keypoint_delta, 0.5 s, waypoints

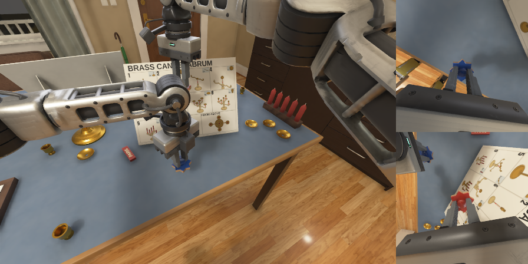R -50 199 447, 0 100 1, -82 0 58, 20. L -50 353 270, 0 100 0, 66 0 75, 20. Base. Camera 447, 0 67 74, 100 0 0

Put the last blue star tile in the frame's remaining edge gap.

R499499500483501512516501489 L483478519488500485512500516 B500500500
